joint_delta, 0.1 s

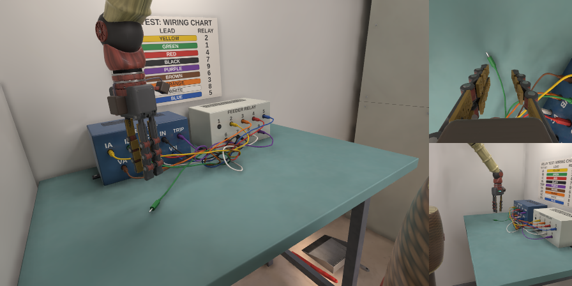R joints -16 26 32 79 0 43 -88, 634 174 98, 0 0 -100, 97 25 0, 41. Torso joints 300. Base. Camera 138 338 309, 76 -56 -32, -61 -79 -7

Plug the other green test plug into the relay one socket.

R502499517515498469345500 B500500500
